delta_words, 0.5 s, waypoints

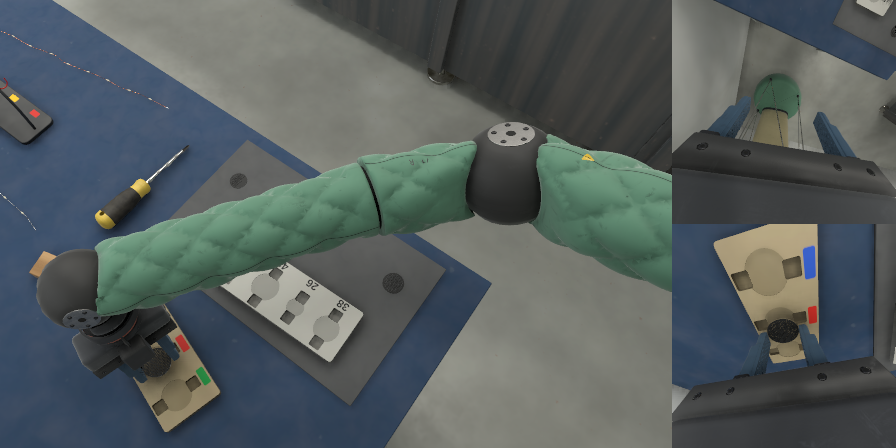R -263 766 157, 12 97 -19, 79 2 61, 41. L 100 499 -69, 2 100 -2, 49 1 87, 89. Camera 799, -1 90 44, 100 1 0

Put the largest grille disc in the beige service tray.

R left 3 down 6 away 3 close 3 L right 0 tipaway 0
